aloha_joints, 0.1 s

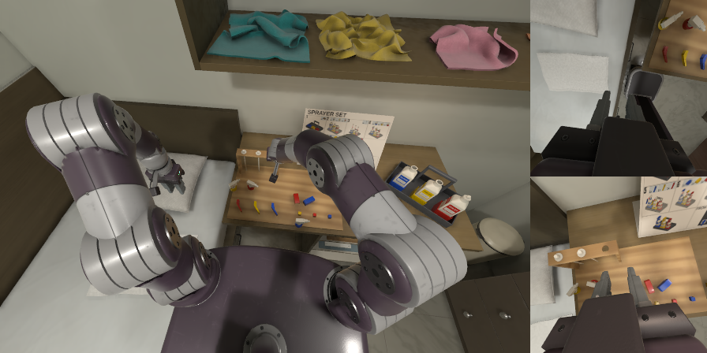R joints -29 12 63 63 -56 19 79, 533 8 260, 55 0 -83, 0 -100 1, 32. L joints 32 1 44 101 0 35 -32, 330 360 286, -1 0 -100, 0 -100 0, 30. Torso joints 824. Base. Camera 12 10 907, 55 6 -84, 11 -99 0
[0.562, 0.013, 0.768, 1.759, -0.005, 0.611, -0.562, 0.32, -0.512, 0.216, 1.102, 1.107, -0.972, 0.338, 1.377, 0.34, 0.824, 0.000, 0.000, 0.000]

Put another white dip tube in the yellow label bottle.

[0.562, 0.015, 0.768, 1.758, -0.004, 0.612, -0.563, 0.32, -0.626, 0.359, 1.170, 0.819, -1.097, 0.421, 1.559, 0.34, 0.824, 0.000, 0.000, 0.000]
